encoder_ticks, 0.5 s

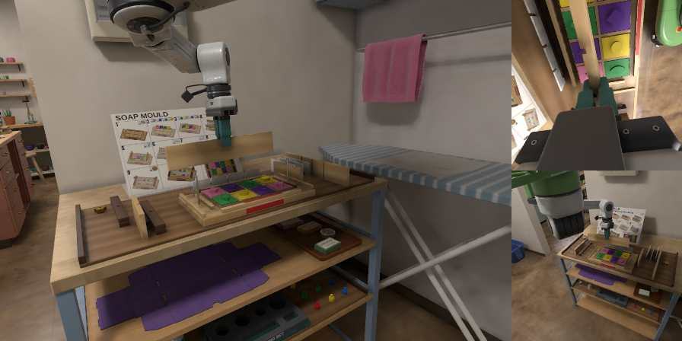R joints -57 83 102 94 -84 -81 49, 780 64 1025, -6 -1 -100, -100 -4 6, 12. Torso joints 569. Base. Camera 25 407 1162, 83 -49 -26, -51 -86 -5
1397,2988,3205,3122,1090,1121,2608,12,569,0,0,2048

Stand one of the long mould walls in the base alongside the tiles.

1402,2922,3286,3203,1101,1115,2530,0,567,0,0,2048
